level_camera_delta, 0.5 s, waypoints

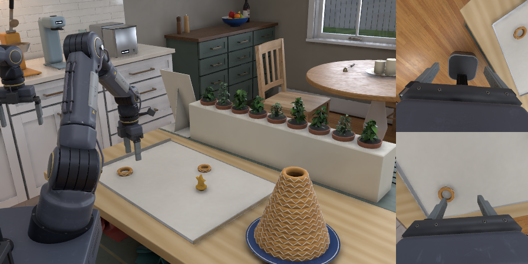R -267 624 1365, 0 100 0, 56 0 -83, 74. L -611 453 1277, 0 100 0, 100 0 8, 110. Base. Camera 728, -2 37 93, 100 4 0

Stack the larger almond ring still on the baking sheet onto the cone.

R452552540501500500500 L500500500 B500500500
